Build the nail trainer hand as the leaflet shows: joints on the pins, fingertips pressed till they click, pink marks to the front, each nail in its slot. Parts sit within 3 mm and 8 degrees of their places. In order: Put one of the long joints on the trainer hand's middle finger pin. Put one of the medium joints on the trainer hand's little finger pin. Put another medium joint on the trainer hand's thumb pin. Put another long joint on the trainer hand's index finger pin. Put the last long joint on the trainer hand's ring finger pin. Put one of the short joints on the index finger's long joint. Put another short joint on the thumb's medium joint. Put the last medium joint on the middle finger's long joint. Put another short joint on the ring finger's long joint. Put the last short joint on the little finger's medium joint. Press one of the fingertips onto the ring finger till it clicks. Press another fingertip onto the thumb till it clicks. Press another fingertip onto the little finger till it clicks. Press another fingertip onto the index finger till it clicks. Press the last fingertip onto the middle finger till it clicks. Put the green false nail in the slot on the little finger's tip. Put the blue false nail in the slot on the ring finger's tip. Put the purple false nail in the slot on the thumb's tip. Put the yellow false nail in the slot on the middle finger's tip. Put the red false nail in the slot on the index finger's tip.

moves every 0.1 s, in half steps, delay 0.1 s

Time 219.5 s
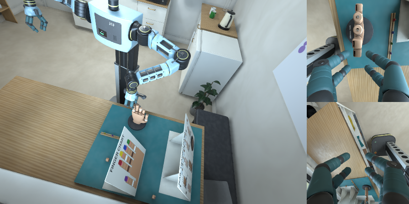C552 R336661507503598479558516580031t519476631i519524631m481523631r481476631e362638583 L499706403503600504466505406032t519524631i519476631m481476631r481523631e564633432

Re502494504 L440382505496516504500e476476470
L424398505496516506500
L418428503498516504500
L428462503498512504500
L448492503
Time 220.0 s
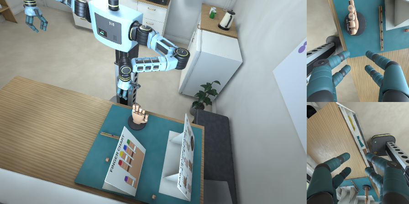C552 R336661507503598479558516580031t519476631i519524631m481523631r481476631e362637583 L487685403501600500457501410032t519524631i519476631m481476631r481524631e559629427

L470506502
hold
hold
hold
hold
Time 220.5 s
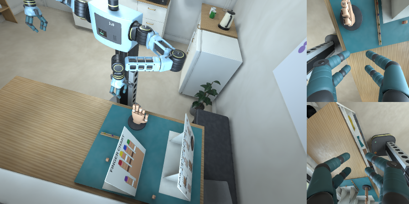C552 R336661507503598479558516580031t519476631i519524631m481523631r481476631e363637583 L479684403500600500454500411032t519524631i519476631m481476631r481524631e554628422

hold
B499502498
L502500502 B495507490
B490514478
B484521467
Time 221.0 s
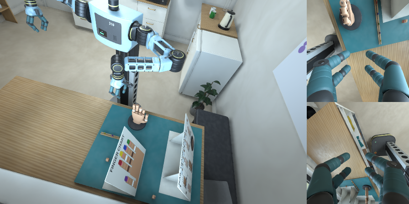C552 R337662509503598479560515579031t519476631i519524631m481523631r481476631e365637584 L478684403500600500452500412032t519524631i519476631m481476631r481524631e554628421

B480529457
B476536447
B472541438
B469545432
B467549427
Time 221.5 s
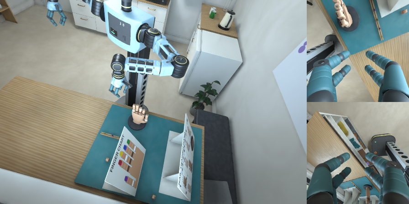C552 R360661536499598478574516566031t519476631i519524631m481523631r481476631e397638602 L479684405500600500437500423032t519524631i519476631m481476631r481524631e556628409

B466552423
B465554420
B465554420
B466553422
B468550425
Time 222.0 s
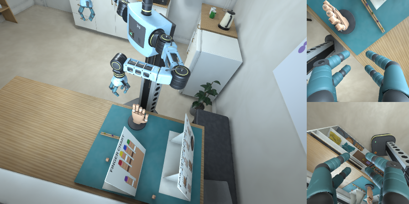C552 R404661566492598480590516542031t519476631i519524631m481523631r481476631e457637619 L480684407500600500417500444032t519524631i519476631m481476631r481524631e554628389

B469547430
B472542437
B475537445
B479530454
B483523464
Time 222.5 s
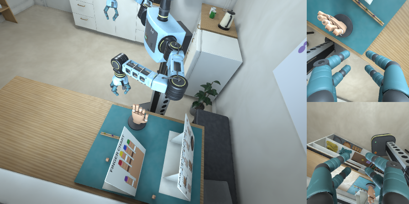C552 R445661581488598482597516519031t519476631i519524631m481523631r481476631e511637619 L481684407500600500406500465032t519524631i519476631m481476631r481524631e548628372

B488516475
B494509487
hold
hold
hold
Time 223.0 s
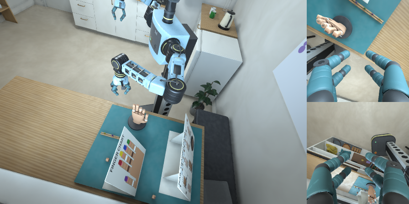C552 R455661583487598483598516513031t519476631i519524631m481523631r481476631e529637616 L481684407500600500404500471032t519524631i519476631m481476631r481524631e545628367

hold
hold
hold
hold
hold
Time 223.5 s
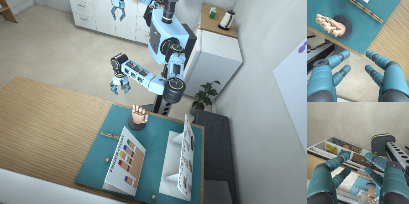C552 R455661583487598483598516513031t519476631i519524631m481523631r481476631e529638616 L481684408500600500404500471032t519524631i519476631m481476631r481524631e546628367

hold
hold
hold
hold
R503502500 L503502500
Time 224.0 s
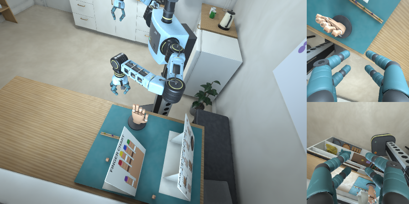C552 R455661583487598483598516513031t519476631i519524631m481523631r481476631e528637616 L480684408500600500404500471032t519524631i519476631m481476631r481524631e546628367

R501512499e499514501 L501514499e500514500
R501528499e499530501 L501530499e499530499
R503546500e497550500 L503546500e500550500
R503560500e501558499 L503560500e500558500
R503566500e506556500 L503566500e500558500
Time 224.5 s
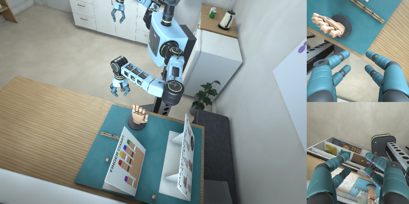C552 R455667583487598483598515513031t519476631i519524631m481523631r481476631e528641617 L480690408500600500404500471032t519524631i519476631m481476631r481524631e545632367

R503564500e506554500 L503564500e500556500
R503560500e503554500 L503560500e500556500
R503554500e500554500 L503554500e500554500
R503550500e497552500 L503550500e500554500
R503552500e500554500 L503554500e500556500
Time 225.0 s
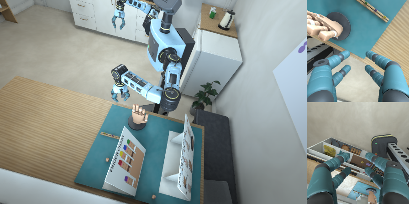C552 R455680583487598483598516513031t519476631i519524631m481523631r481476631e529653616 L480703408500600500404500471032t519524631i519476631m481476631r481524631e545645367

R503550500e497552500 L503550500e500554500
R503548500e497554500 L503548500e500552500
R503538500e493552502 L501538499e500548500
R503526500e494538500 L503526500e500536503
hold
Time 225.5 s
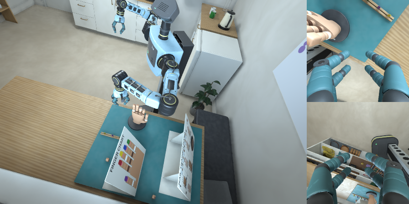C552 R455690583487598483598516513031t519476631i519524631m481523631r481476631e529665616 L480713408500600500404500471032t519524631i519476631m481476631r481524631e545656367

hold
hold
hold
E503501
E521505
E551511
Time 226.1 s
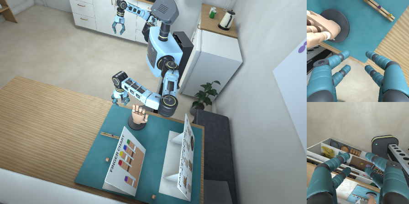C552 R455691583487598483598516513031t519476631i519524631m481523631r481476631e528667616 L481714408500600500404500471032t519524631i519476631m481476631r481524631e546658367

E581518
E597521
E591520
E565515
hold
